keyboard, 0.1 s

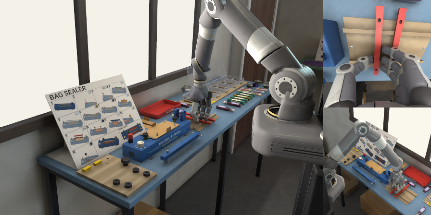R 207 568 1446, 4 100 6, 56 -7 83, 22, tips 0 -23 176, 30 21 178, 0 22 178, -30 21 178. Base. Camera 595, 1 34 94, 100 -3 0

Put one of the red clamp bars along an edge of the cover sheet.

> f1 x9 index 0 -1 0 middle 0 -1 0 ring 0 -1 0
